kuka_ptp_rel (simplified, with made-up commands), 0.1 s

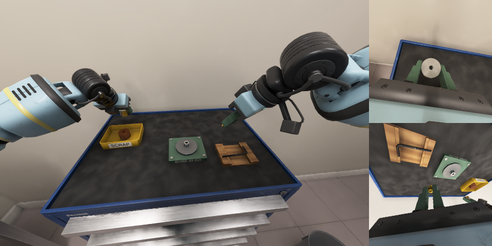R joints 126 52 -71 120 -91 84 -140, 499 -176 137, 44 29 -85, -50 87 4, 12. L joints 119 35 -79 82 -118 73 44, 717 209 74, 63 -4 -77, -7 -100 0, 42. Torso joints 391. Base. Head -6 35. Camera 207 -9 351, 81 -9 -58, -11 -99 0

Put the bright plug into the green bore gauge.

R: PTP_REL {A1 0.02, A2 -0.03, A3 0.00, A4 -0.05, A5 0.01, A6 0.01, A7 -0.02}
R: GRIP(0.0)
L: PTP_REL {A1 0.20, A2 -0.36, A3 0.09, A4 3.07, A5 0.17, A6 0.95, A7 1.32}
L: GRIP(32.3)
